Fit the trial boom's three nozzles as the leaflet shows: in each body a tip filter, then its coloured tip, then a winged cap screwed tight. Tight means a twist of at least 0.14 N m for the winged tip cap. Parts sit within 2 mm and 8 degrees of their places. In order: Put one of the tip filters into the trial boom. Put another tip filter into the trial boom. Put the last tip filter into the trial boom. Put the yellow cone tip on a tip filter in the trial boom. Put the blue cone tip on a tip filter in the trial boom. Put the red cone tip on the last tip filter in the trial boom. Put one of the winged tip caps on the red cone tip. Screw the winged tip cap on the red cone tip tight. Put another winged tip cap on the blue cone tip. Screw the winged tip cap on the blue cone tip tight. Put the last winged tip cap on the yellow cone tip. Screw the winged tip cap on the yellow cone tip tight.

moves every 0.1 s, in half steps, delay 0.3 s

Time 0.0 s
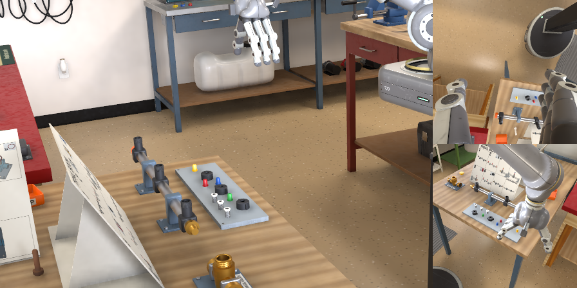C518 R520609781500600500544500410152t500408676i530590678m500590678r470590678e553512692

hold
Ri500503499r500503499
Ri500513494r500513494
Ri500520490r500520490
Ri500528482r500528482
Ri500522485r500522485
Ri500515489r500515489
Ri500508494r500508494
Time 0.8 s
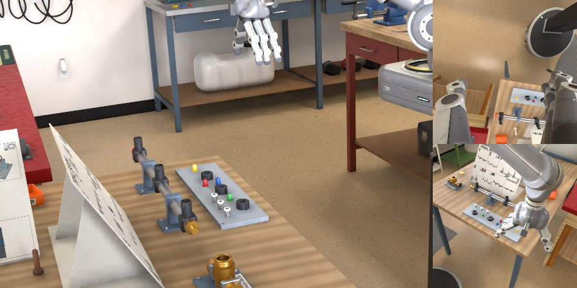C518 R520609781500600500544500410152t500408676i530609669m500590678r470609669e553512692

hold
hold
B504500494
B513500480
R500500500 B524499462
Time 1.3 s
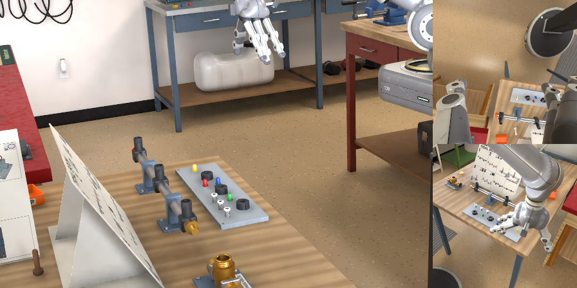C518 R520609781500600500544500410152t500407676i530624658m500590678r470624658e553512692

B533498448
R498502502 B537498443
R500500502 B535498446
B529499455
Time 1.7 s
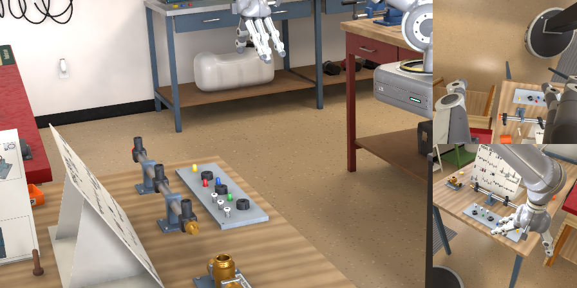C518 R523609788500600500536500407152t500407676i530624658m500590678r470624658e546512697

B520499470
R500500498
hold
R502498498
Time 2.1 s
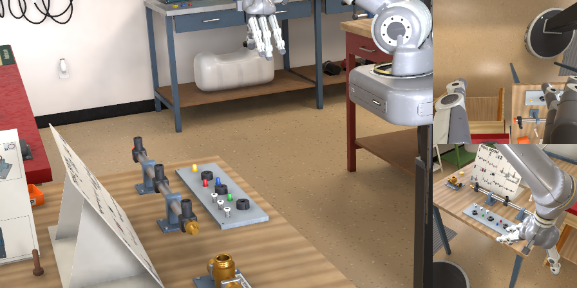C518 R527609798500600500522500402152t500407676i530624658m500590678r470624658e538512705

hold
hold
hold
hold
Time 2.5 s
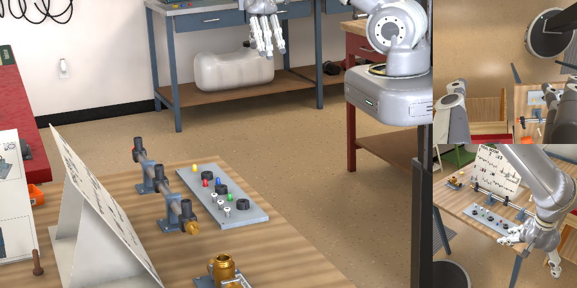C518 R528609799500600500521500402152t500407676i530624658m500590678r470624658e538512705

R497504484500496500500t500505500m500495500
R492508469500492500500t500512500m500488500
R489510453500490500500
R487512441500486500500t500510499m500490499
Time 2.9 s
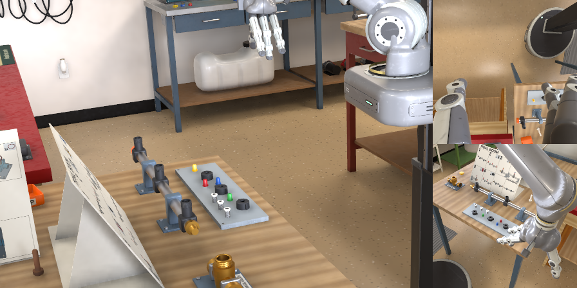C518 R528609798500600500521500402152t500407676i530624658m500590678r470624658e538511704

R482518424500482500500t500508499m500490499
R480520412500480500500t500507500m500489500
R478522404500478500500t500507500m500488500
R478522402498478498500t500507500m500487500
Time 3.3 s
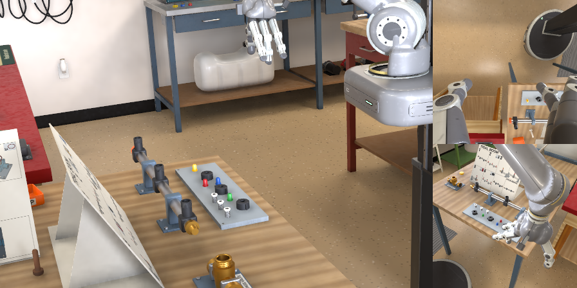C518 R525612787500600500531500405132t500420676i530624658m500576678r470624658e539506694

R478524402498478498500t500507500m500488500
R478524402500478498500t500508500m500488500e525472447
R479524400500478500500t500508499m500488500e527472450
R479522400498478500500t500509500m500488500e522478453
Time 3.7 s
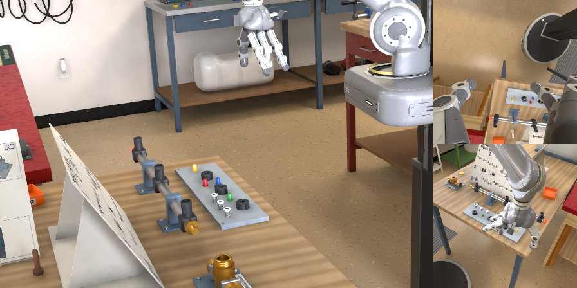C518 R521617766500600500546500411110t500428676i530624658m500561678r470624658e542499680

R478524400498478498500t500509500m500488500e520482456
R476524401498478498500t500510500m500488500
R478524400500478500500t500510500m500488500
R478524400500478500500t500510500m500488500
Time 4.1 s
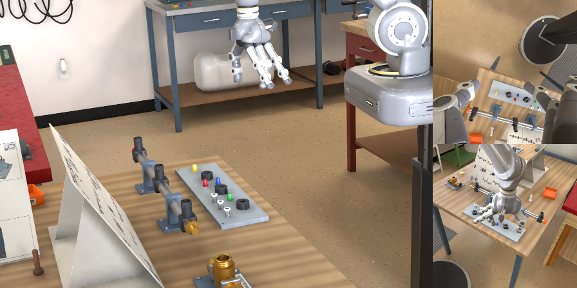C518 R516622744500600500561501421087t500437676i530624658m500548678r470624658e547494669

R478524400498476500500t500510500m500488500
R478524402498476500500t500511500m500488500
R478524402500478500500t500512500m500494500
R478524400500478500500t500512500m500495500
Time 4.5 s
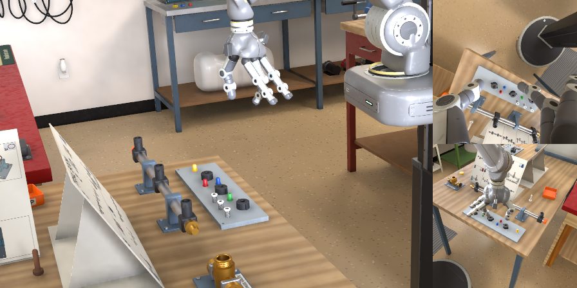C518 R511628722500600501574501432063t500447676i530624658m500534678r470624658e552491660

R478526400498478500500t500512500m500496500
R478530402498478498500t500512500
R478532404498478500500t500513500
R478534404498478500500t500503499m500496499e493510473
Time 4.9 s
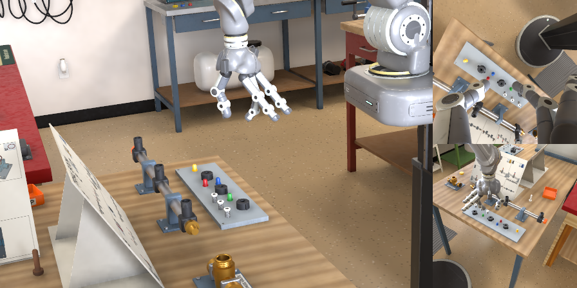C518 R506634700500600501584501446042t500460676i530624658m500525678r470624658e553491652

R481538406500478500500t500508497i500499501m500486495r500499501e487514472
R479544410500478500500t500503500i500501499m500499500r500501499e480520467
R480550412498476500500t500510498i500499501m500490497r500499501e473526466
R480554416498476502500t500500501i500502498m500508502r500502498
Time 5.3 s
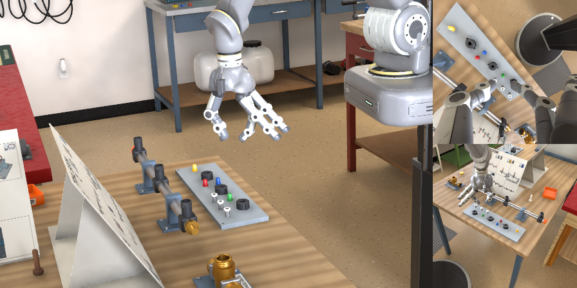C518 R502641678500600500592500461027t500470676i530624658m500521678r470624658e551494644

R485556430498478502500t500501501m500506502
R487556443498478500500t500499501i500502498r500502498
R490550459498480500500i500502498r500502498
R493542471498484502500i500503497r500503497
